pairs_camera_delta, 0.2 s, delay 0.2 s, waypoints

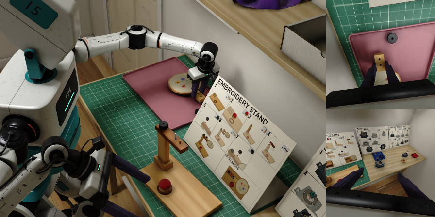R -54 233 1152, 77 51 39, -6 65 -76, 128. L 150 -67 1962, -12 60 79, -86 34 -39, 31. Base. Camera 1275, 0 -76 -65

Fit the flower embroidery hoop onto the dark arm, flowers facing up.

R: position x=+0 y=+0 z=+0 | L: position x=+0 y=-23 z=-20 rotation rx=-0.2 ry=+0.2 rz=-0.1 grip=-10 | base forward=+0 left=+0 turn_left=+0.0
